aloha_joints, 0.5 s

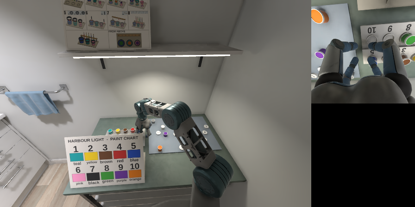R joints 23 -62 44 75 0 61 -4, 582 242 883, 1 1 -100, 72 69 1, 47, tips 0 -33 157, 33 0 157, 0 33 157, -33 0 157. Torso joints 578. Base. Camera 27 161 1565, 81 -1 -59, -2 -100 0
[0.394, -1.089, 0.771, 1.305, 0.001, 1.056, -0.070, 0.29, 0.000, -0.033, 0.157, 0.033, 0.000, 0.157, 0.000, 0.033, 0.157, -0.033, 0.000, 0.157, 0.578, 0.000, 0.000, 0.000]

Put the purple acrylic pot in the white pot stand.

[0.590, -1.062, 0.685, 1.451, -0.002, 1.004, -0.216, 0.30, 0.000, -0.034, 0.157, 0.033, 0.000, 0.157, 0.000, 0.033, 0.157, -0.033, 0.000, 0.157, 0.578, 0.000, 0.000, 0.000]
